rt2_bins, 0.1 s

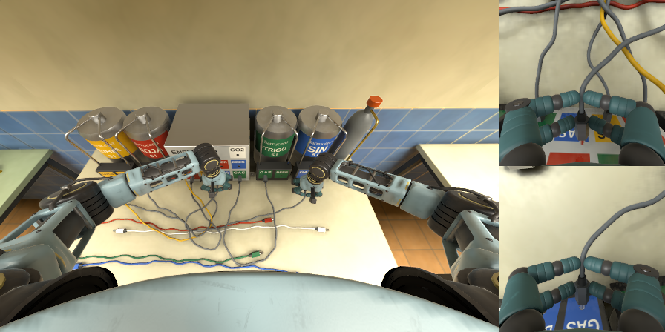R 433 -239 49, 4 0 -100, 16 99 0, 2, tips 19 -8 109, 19 10 109, -19 16 108, -19 -15 108. L 438 130 87, 3 0 -100, -6 100 0, 2, tips 19 8 108, 19 -10 108, -19 -15 108, -19 15 108. Base. Head 0 56. Camera 125 -1 716, 56 0 -83, 0 -100 0

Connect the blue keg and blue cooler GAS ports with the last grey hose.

0 130 126 123 127 129 135 255 128 128 128 128 128 128 128 128 128 128 128 128 129 126 119 128 128 128 255 128 128 128 128 128 128 128 128 128 128 128 128 128 128 128 128 128
